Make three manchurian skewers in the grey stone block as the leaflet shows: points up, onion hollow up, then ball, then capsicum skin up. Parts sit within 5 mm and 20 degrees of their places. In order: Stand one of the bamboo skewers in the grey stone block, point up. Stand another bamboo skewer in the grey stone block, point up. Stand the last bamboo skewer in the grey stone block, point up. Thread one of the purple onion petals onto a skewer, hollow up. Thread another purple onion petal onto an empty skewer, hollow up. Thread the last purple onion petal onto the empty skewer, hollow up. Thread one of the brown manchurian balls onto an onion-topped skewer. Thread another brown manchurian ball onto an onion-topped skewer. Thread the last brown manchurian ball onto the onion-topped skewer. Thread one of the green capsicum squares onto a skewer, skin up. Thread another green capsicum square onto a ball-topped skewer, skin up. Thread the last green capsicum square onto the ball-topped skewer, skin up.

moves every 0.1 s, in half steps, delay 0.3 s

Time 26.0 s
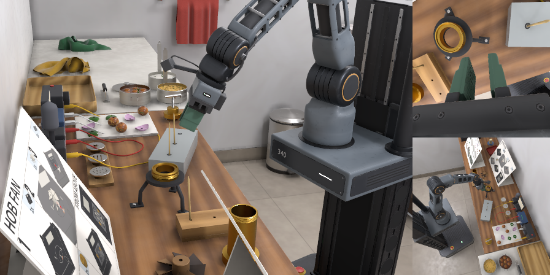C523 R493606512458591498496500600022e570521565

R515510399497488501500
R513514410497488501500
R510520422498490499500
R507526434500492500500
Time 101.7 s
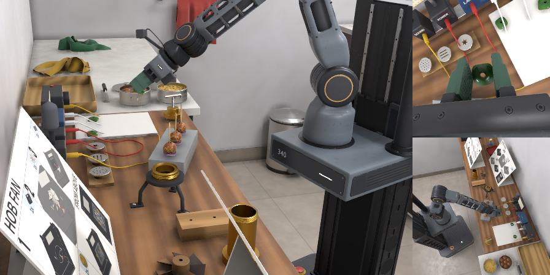C523 R455603577425566497504509599029e562522581

R552504431506508490500
R563500416506508483500
R564508415505504477500
R562510414501500475500
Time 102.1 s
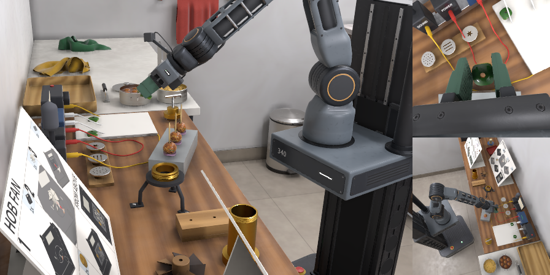C523 R461604569426567504509505599029e566521578

R555514417498498476500
R543514426496496476500
R531514437495494478500
R519510460497496486500
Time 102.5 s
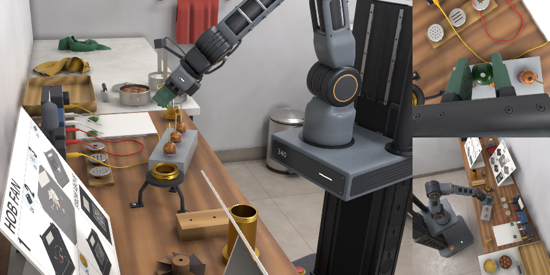C523 R475605552436576509513499599029e572519575

hold
hold
R499500502498500499500
hold
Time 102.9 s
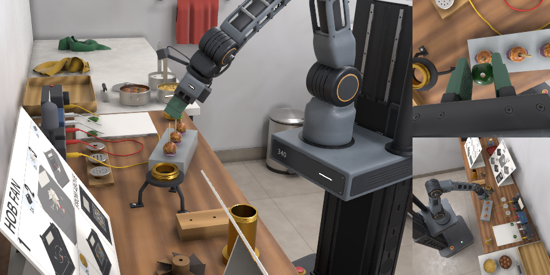C523 R482607539447585505510500600029e572520572

hold
hold
hold
R482508503
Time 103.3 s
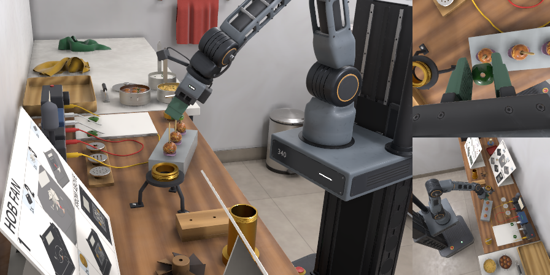C523 R483608539448585505510500600029e571520572

R466514505
R469516505
R487514502
R497518501
R500528500
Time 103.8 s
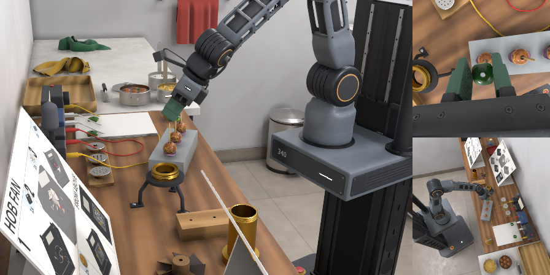C523 R479609540448585505510501600029e568521571

R500546500
R501560498
R501558498
R501546498
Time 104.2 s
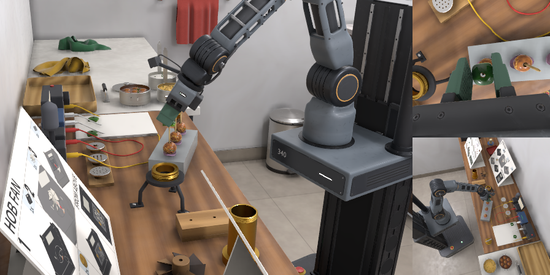C523 R477613540448585505510501600029e565522569

R500524500
hold
R500500500
hold
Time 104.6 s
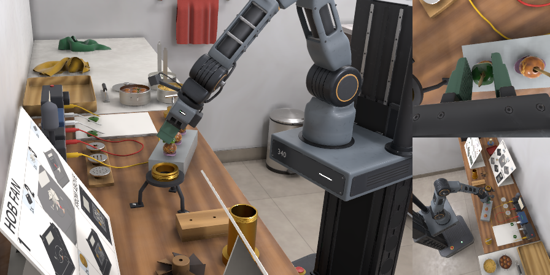C523 R478624540448585505510500599029e560525566

R500500500500500500512
hold
hold
hold
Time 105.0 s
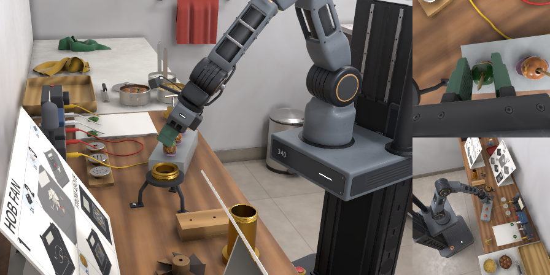C523 R478625540448585505510500600029e559525566

hold
hold
R502496501
R513476501
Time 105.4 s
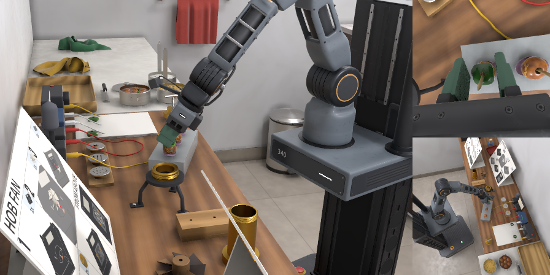C523 R478625540448585505510501600041e559525566

R524452503503500499500
R524428515502498501500
R511418532
R481432559503500507500
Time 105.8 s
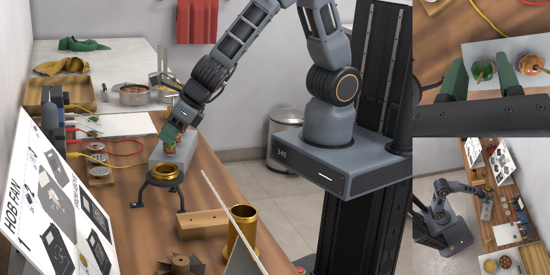C523 R479622540448585505510500599041e561524567

R449460576507502511500
R427484582508502517500
R418494584507500523500
R417496583504496528500
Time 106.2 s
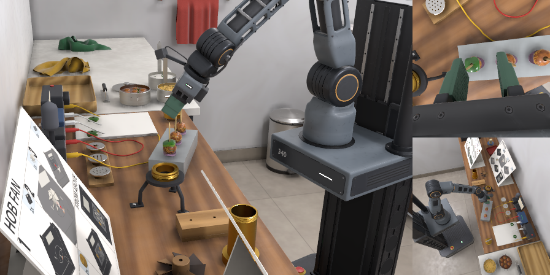C523 R479608548445584506509499600041e571520573

R420498578500494526500
R431500568497492520500
R441500558495490516500
R453498546494490510500
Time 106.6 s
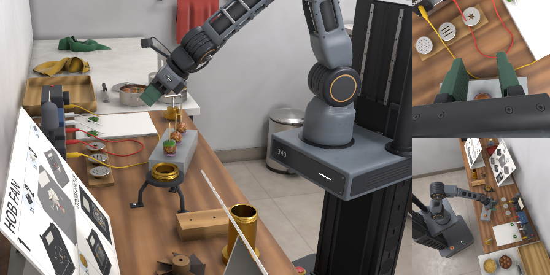C523 R462606565432573508508497600041e565521576

R467498531494492506500
R477498519498494503500
R482498515498496503500
R483502516497496501500
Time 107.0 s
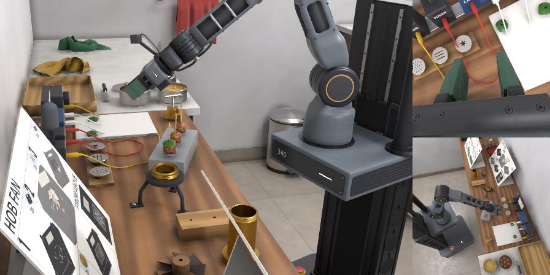C523 R451607576426567501502501600041e558524580

R482500517
R483498516498496499500
R485498517497496498500
R475500525495494497500
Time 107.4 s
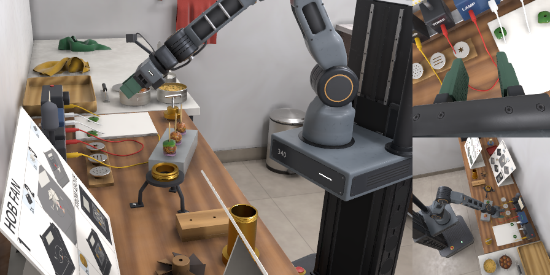C523 R447607580424566497499503600041e555525582

R459502541496490495500
R444506557496488491500
R435514568498488485500
R435524573500492481500
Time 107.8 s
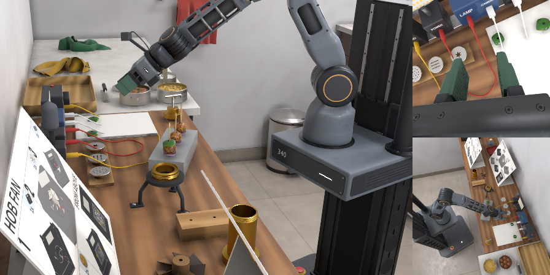C523 R442607584425566493495506600041e552527584

R437534572504496482500
R442538568507498481500
R446544561507502481500
R448550558508504484500
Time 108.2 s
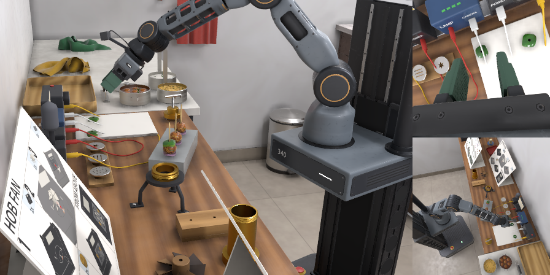C523 R429610598434574486488508599041e539536591

R452556552507504488500
R457556547508506491500
R465550537507506493500
R473542528508504495500
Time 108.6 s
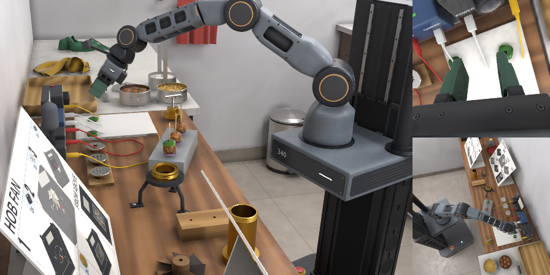C523 R417620610444582491490505599041e526552597

R483524516
hold
hold
R500500500
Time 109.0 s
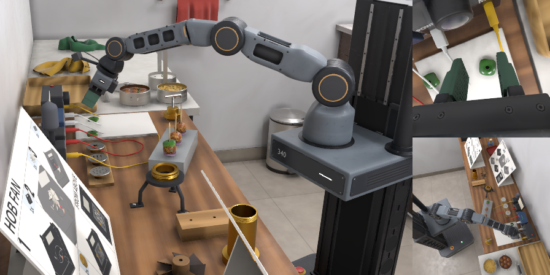C523 R411630618448585496493500600041e518569600

R500506500
R500526500
R503546499
R503554499498498499500
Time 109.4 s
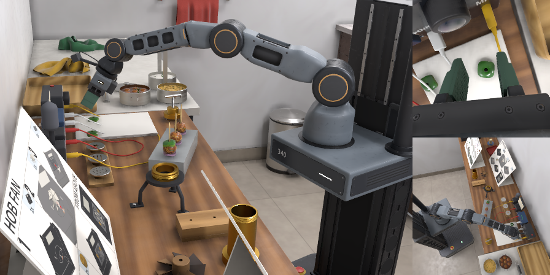C523 R410631618448585497493500600041e517571600

R500544500
R499526502
R500510500
hold
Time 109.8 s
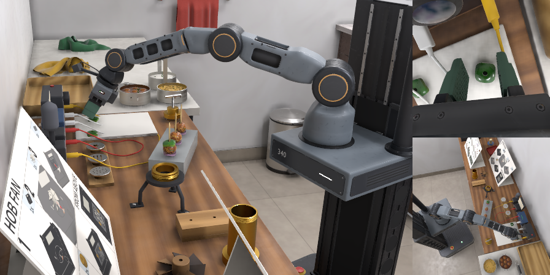C523 R411639618448585496492500600041e517574601

hold
R500500500500500500497
hold
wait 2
R500500500500500500497
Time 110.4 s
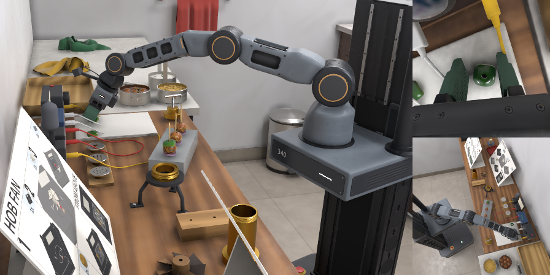C523 R411642618448585496492501600041e516576601

hold
R500500500500500500497
hold
R500500500500500500497
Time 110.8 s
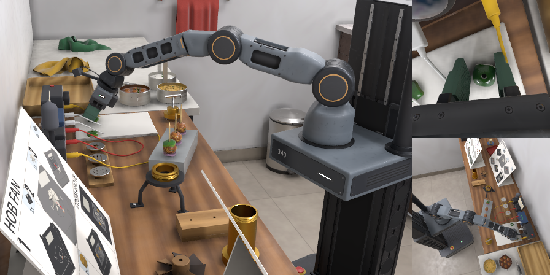C523 R411642618448585496492501600036e516576601

hold
R501494498
R507470493502500501497
R514442488
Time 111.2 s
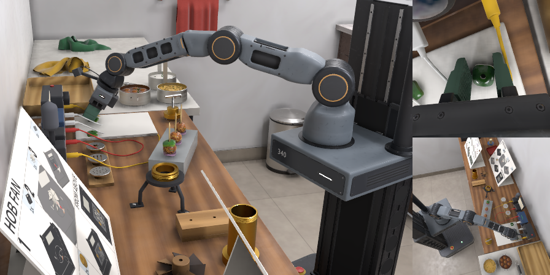C523 R411642618448585496492501600032e516576601

R523418481
R528406477499500502500
R536402468495498504500
R546406460493496507500
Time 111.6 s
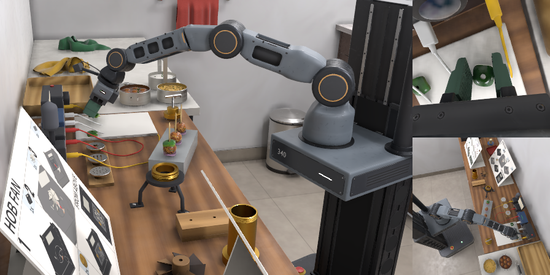C523 R412636617447585496492500600030e518570600

R555420452491494511500
R565432444490494513500
R575450435491496515500
R580466430491498518500
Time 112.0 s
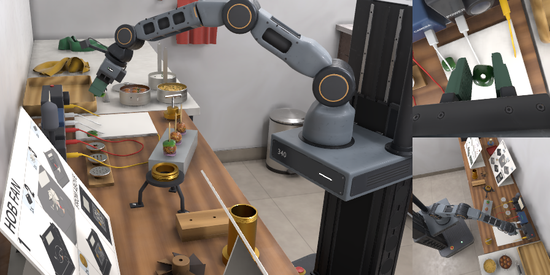C523 R419616611445583494491502600030e527551596

R584484427493502519500
R582492431496506518500
R579498436501510517500
R571500445504512512500
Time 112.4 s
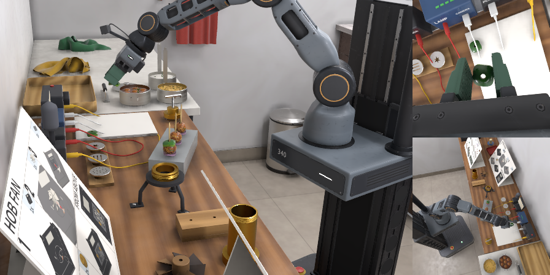C523 R434605598436575487488507599030e543533591

R556504459506512506500
R542504469506510501500
R534504474504508500500
R533500473504508500500
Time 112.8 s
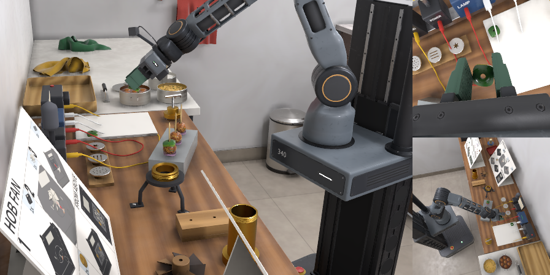C523 R451604585426567492494505600030e559524584

R536500472504508498500
R540504468504508493500
R543504468506508490500
R552504461504508486500
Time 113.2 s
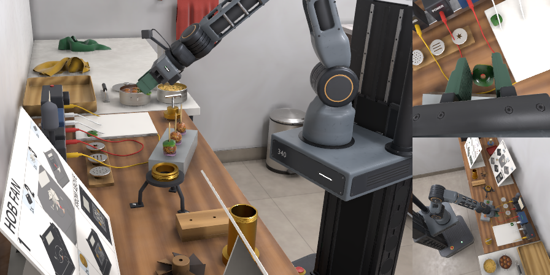C523 R459604579425566500501501600030e565521581

R561506453502508482500
R566510446499504478500
R562512444497500475500
R555516449494498475500
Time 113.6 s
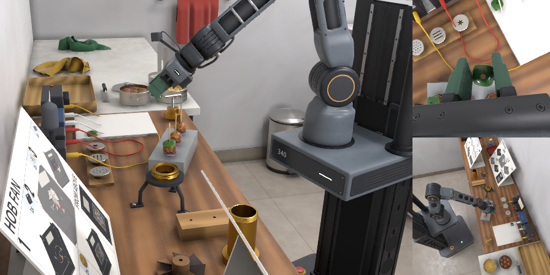C523 R468604572430571506507497600030e572519579

R543514456492498479500
R528510470493498484500
hold
R501502498
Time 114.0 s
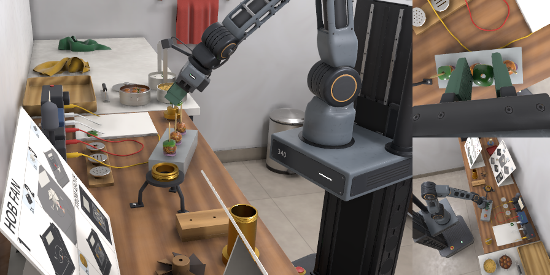C523 R482606562442581506508498600030e578518578

hold
hold
R487504502
R470510503
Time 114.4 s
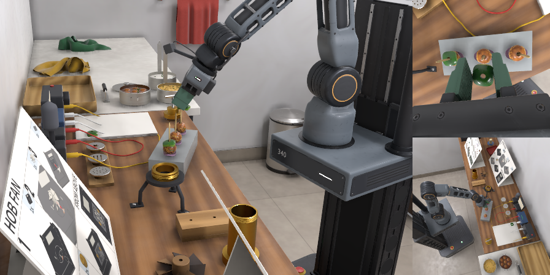C523 R485608558448585503507500600030e578518578

R467514504
R480514502
R495516501
R500522500
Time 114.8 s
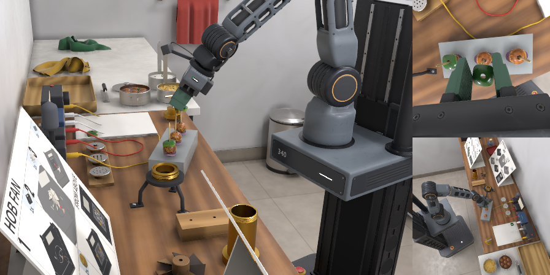C523 R483609558448585503507500600030e576518577

R499540497
R497556493
R497562493
R498552496
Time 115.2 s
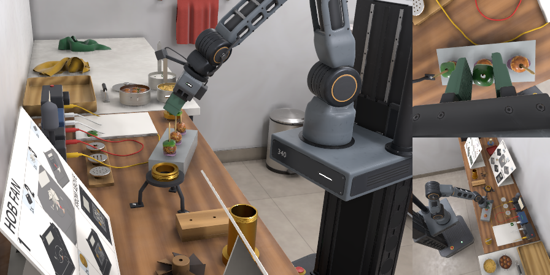C523 R480613558448585503507500600030e571519576

R501532498
R501514498
hold
R500500500500500500497
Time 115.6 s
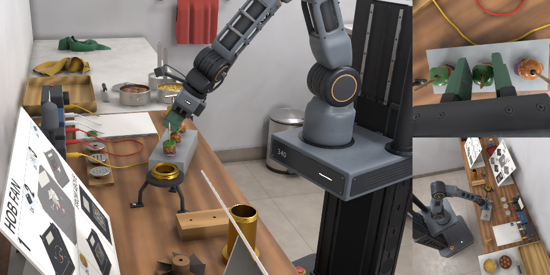C523 R479624558448585503507500600030e564522574

R500500500500500500514
hold
hold
hold
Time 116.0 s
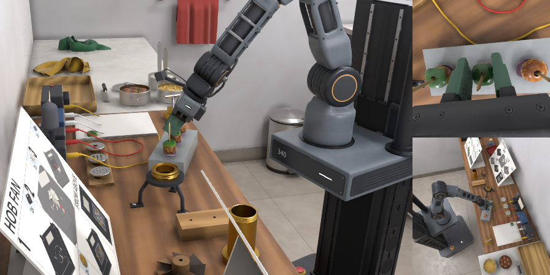C523 R480626557448585503507500600029e563522574

hold
hold
hold
R506486501
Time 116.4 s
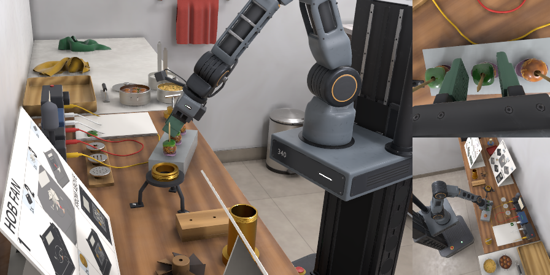C523 R480626557448585503507500600044e563522574

R519464500500498500500
R523438505
R514420511500496500500
R483426525503494502500
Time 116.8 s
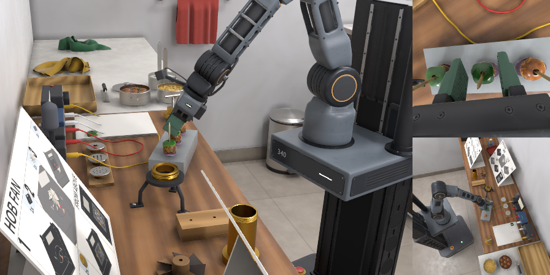C523 R480624557448585503507500600043e563522574

R444446538509494505500
R414472546511496513500
R401488547513496522500
R406496543509494527500
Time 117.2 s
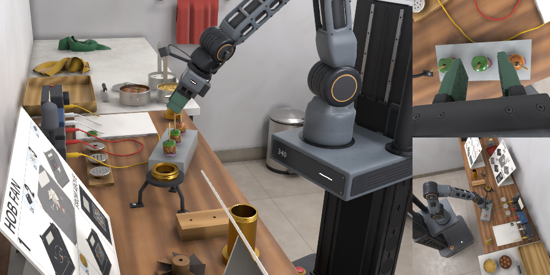C523 R480609561447584502503499600043e575519578

R415498535504492528500
R426498530499488525500
R431498526494486522500
R443498521493486515500
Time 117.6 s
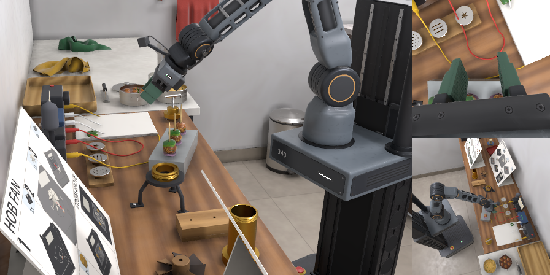C523 R461607570435576506500492600043e565521578

R461502514495488509500
R476502509496490502500
R479500508496492500500e481508507
R476500509496492500500e486516508
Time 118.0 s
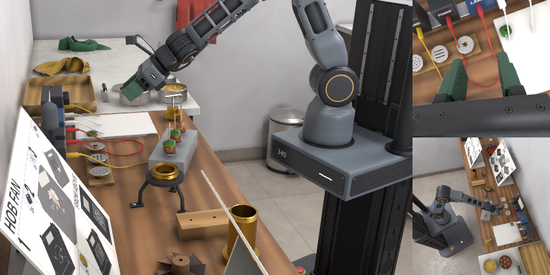C523 R448607574425566497492495600043e556525580

R472502511495492501500
R460502515494488499500
R448518520493484493500
R443526524496482488500
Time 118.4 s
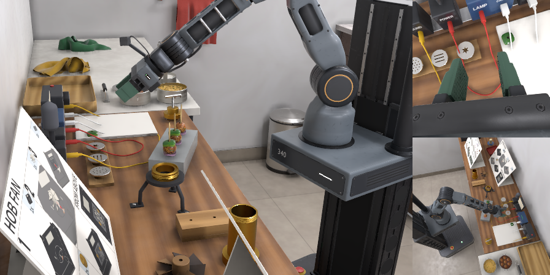C523 R443608576425565491486498599043e552527581

R444532527499484483500
R444540527504488479500
R443550528505492477500
R446560528509496477500
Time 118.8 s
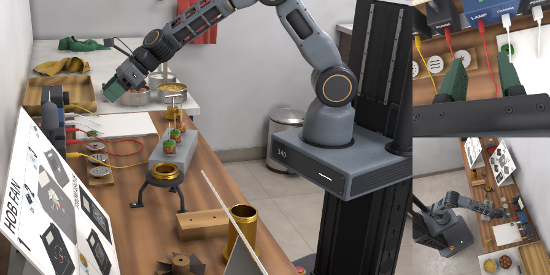C523 R433611580430569480475503597043e542533585

R450564528511500478500
R459558522513504482500
R469546516510504487500
R483526508506502494500
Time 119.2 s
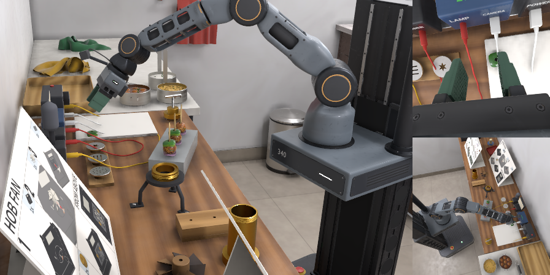C523 R421622586444580480471504596043e529547588

hold
hold
hold
hold
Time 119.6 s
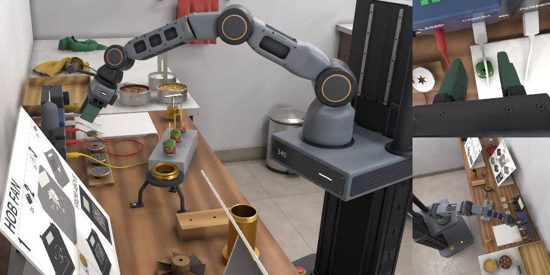C523 R416631588450585485473501596043e520559589

R499520497
R499542497
R499552497
R498544499
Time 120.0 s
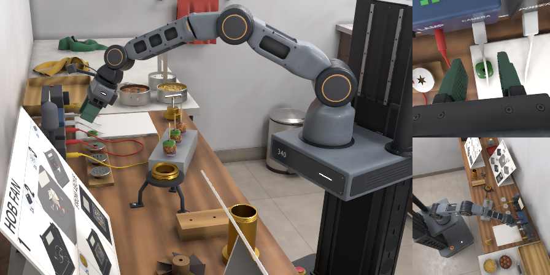C523 R416631588450585485473500596043e520559589

R500530500502498501500
R501518505
R503506514500500500500
R505500522
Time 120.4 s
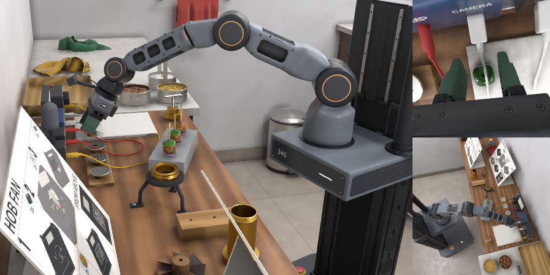C523 R415640588450585485472500596043e518563589

R504500524
R504498524
R502500515
R501498510
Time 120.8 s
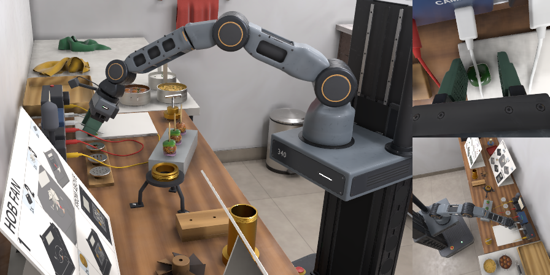C523 R416641591450585486472500596043e518564590

R502496501
R502490497
R500474496
R499460497
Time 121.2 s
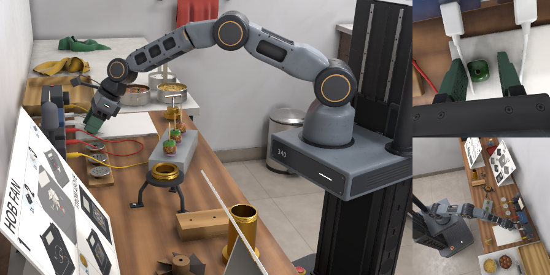C523 R417641594450585486472500596043e518564592

R501450498
R503450499499500502500
R500466500496502507500
R497486501491506511500
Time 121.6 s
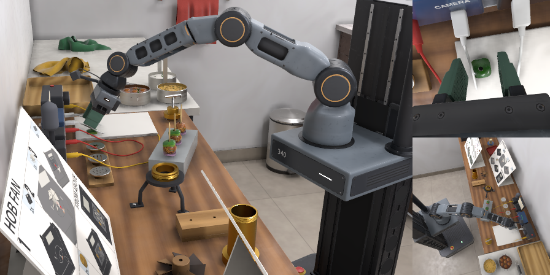C523 R417635593450585486472500596043e520561591

R497498498488508516500
R496494500486512522500
R496494500488516523500
R496494502492518521500
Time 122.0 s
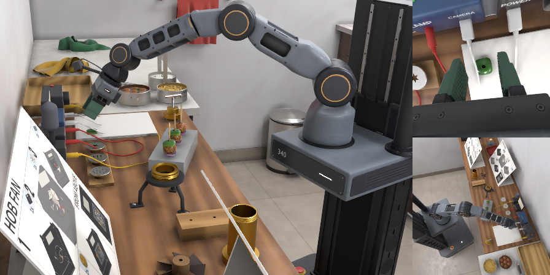C523 R417630593445582483475502597043e522557591

R496496502496520518500
R498496503497522517500
R498496503499524513500
R498498503501522510500
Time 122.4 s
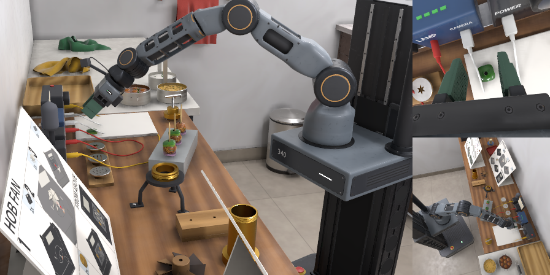C523 R416628594431571485485506599043e524553591

R498498503502522508500
R501500503503522507500
R500498504504520505500
R500498504503520502500
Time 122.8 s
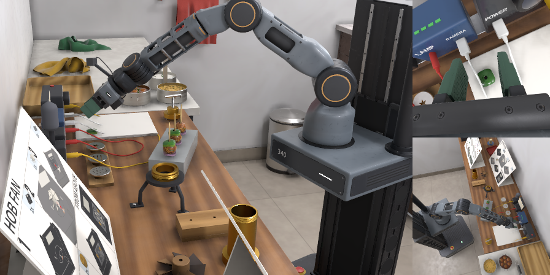C523 R416628594424564497501506600043e525551589

R500498504503522499500
R501498503504524498500
R501500503504524493500
R502502504501526491500
